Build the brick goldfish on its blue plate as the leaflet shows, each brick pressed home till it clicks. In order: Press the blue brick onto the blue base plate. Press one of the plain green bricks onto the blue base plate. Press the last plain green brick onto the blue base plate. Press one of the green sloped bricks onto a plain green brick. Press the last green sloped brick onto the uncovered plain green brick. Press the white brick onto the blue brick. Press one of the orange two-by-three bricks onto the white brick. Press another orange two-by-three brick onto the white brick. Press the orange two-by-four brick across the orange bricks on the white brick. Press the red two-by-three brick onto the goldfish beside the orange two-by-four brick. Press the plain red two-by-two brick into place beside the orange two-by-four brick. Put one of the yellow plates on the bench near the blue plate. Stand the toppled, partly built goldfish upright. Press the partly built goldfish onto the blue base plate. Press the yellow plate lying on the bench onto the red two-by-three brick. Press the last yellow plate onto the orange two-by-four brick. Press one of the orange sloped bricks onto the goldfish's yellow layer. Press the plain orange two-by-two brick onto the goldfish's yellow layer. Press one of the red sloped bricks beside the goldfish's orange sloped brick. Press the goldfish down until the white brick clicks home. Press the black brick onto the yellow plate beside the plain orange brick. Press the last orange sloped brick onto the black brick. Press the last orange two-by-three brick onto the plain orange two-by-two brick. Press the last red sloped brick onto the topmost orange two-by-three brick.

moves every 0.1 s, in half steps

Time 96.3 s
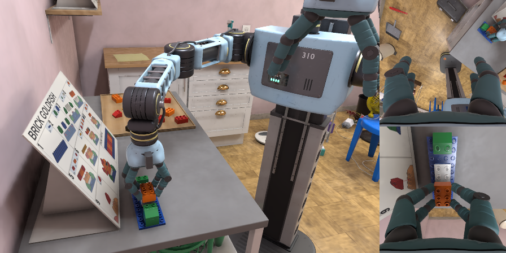C527 R479613382502600499595499533025t519480630i519521631m481521631r481479631e494551458 L550529349501600500420500560112t519566631i519434631m481434631r481566631e604509391

R504506504
R502506504
R502506502
R502506504
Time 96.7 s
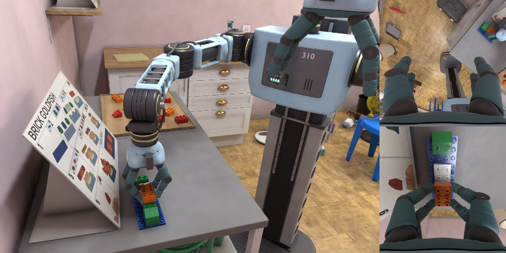C527 R479613382502600498595499533025t519479630i519521631m481521631r481479631e493552458 L550529349500600500420500560112t519566631i519434631m481434631r481566631e604509391

R502512504
R500516504498500500500
R500520504
R500522506498500498500
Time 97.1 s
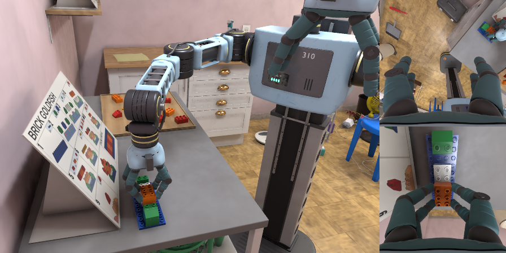C527 R479614382502600497595499533025t519479630i519521631m481521631r481479631e493552458 L550529349500600500420500560112t519566631i519434631m481434631r481566631e604509391

hold
hold
R500512504
R500506502502500500500
R500502502504500500500
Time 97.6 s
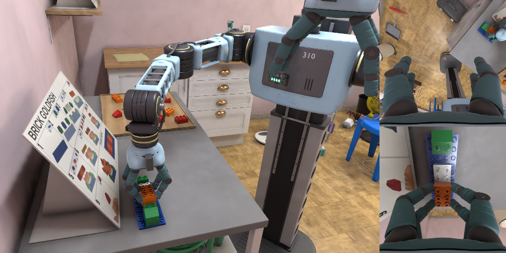C527 R479614382502600497594499533025t519479630i519520630m481520631r481479631e493553459 L550529349500600500420500560112t519566631i519434631m481434631r481566631e603509391

R502500502
hold
hold
hold
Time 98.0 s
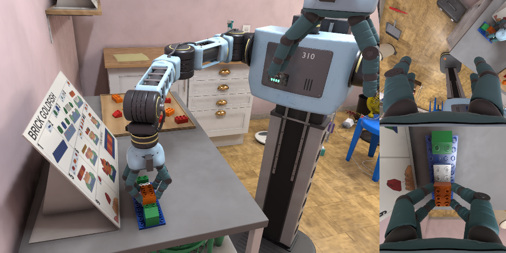C527 R479614382502600498594499533025t519479630i519521630m481520631r481479631e494552458 L550529349501600500420500560112t519566631i519434631m481434631r481566631e603509391

hold
R502500502t500510497i500484494m500484494r500516494
Rt500501500i500501500m500501500r500501500
R502498502t500498500i500502500m500502500r500498500
R502496502t500496500i500503500m500503500r500496500
R502490502t500493500i500506500m500507500r500492500
